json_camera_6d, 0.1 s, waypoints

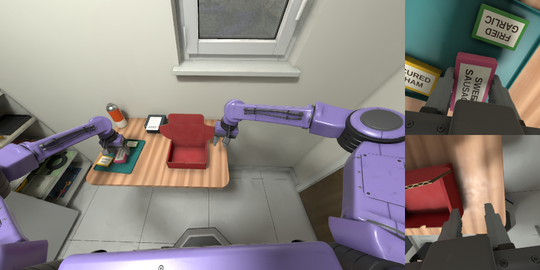R 84 39 667, -17 63 76, 98 13 12, 36. L -433 93 740, 0 64 77, 100 -6 5, 51. Base. Camera 674, 0 -64 -77
{"right": {"position": [0.084, 0.039, 0.667], "rotation": [0.027, -0.769, 0.638, 0.985, 0.131, 0.116], "gripper": 0.036}, "left": {"position": [-0.433, 0.093, 0.740], "rotation": [-0.078, -0.767, 0.636, 0.997, -0.057, 0.053], "gripper": 0.051}, "base": [0.000, 0.000, 0.000]}

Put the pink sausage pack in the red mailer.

{"right": {"position": [0.084, 0.039, 0.666], "rotation": [0.027, -0.770, 0.638, 0.984, 0.131, 0.117], "gripper": 0.036}, "left": {"position": [-0.365, 0.073, 0.710], "rotation": [-0.071, -0.766, 0.639, 0.997, -0.052, 0.049], "gripper": 0.050}, "base": [0.000, 0.000, 0.000]}
